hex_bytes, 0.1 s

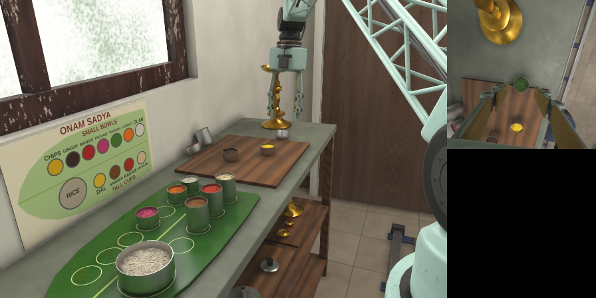R 209 353 1313, -9 99 -14, 89 2 -45, 74. Base. Camera 456, -2 34 94, 100 5 0

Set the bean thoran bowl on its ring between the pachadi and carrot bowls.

7FE80182480080080094B800800800
